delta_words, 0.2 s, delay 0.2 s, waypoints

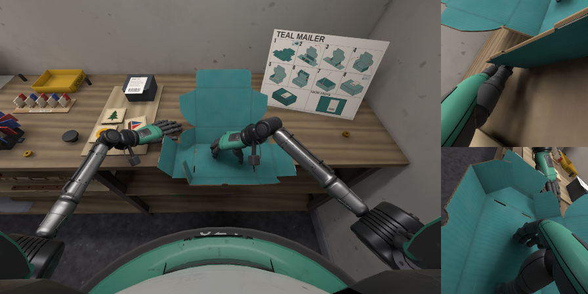R 28 561 334, -1 100 0, -96 -1 28, 82, tips 15 -1 125, 21 95 125, 5 95 125, -12 97 122, -28 97 106. L -241 603 426, 9 97 23, -73 23 -64, 30, tips 57 -104 74, 26 -144 97, 5 -154 102, -18 -145 97, -40 -123 85. Base. Head -1 55. Camera 1438, 0 82 57, 100 0 0

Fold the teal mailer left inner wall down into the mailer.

R right 1 down 10 tipaway 0 close 1t500501500i500500500m499500500r500500500 L left 4 up 19 away 15 tipnear 7 cw 4 tipleft 4 open 1t499500500i500500500m501500500r500500499l500500500
